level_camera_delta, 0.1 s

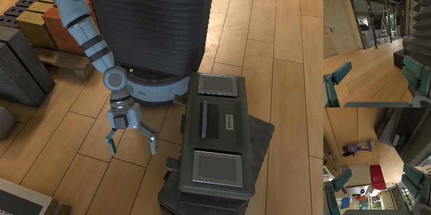R -108 626 276, 15 81 -57, 98 -20 -4, 119. L 268 613 1192, 56 7 -83, -82 17 -54, 120. Camera 1112, -3 82 57, 100 4 0

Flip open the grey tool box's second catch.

done
